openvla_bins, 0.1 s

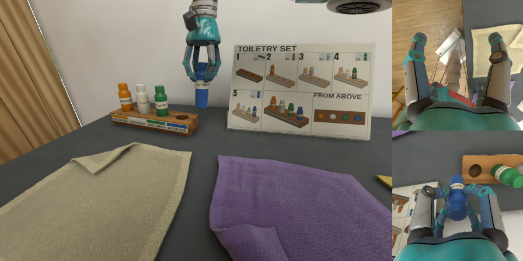R 17 -148 382, -1 89 45, -42 -41 81, 32, tips 0 -22 123, 22 0 123, 0 23 123, -24 0 123. L -292 17 14, 0 89 46, -43 -41 80, 126, tips 0 73 123, 73 0 123, 0 -73 123, -73 0 123. Base. Head -25 28. Camera 208, 0 -89 -46

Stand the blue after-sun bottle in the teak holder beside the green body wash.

113 130 131 128 128 128 35 128 128 128 128 128 128 128 128 128 128 128 128 128 128 128 128 128 128 255 128 128 128 128 128 128 128 128 128 128 128 128 128 128 128 128 128
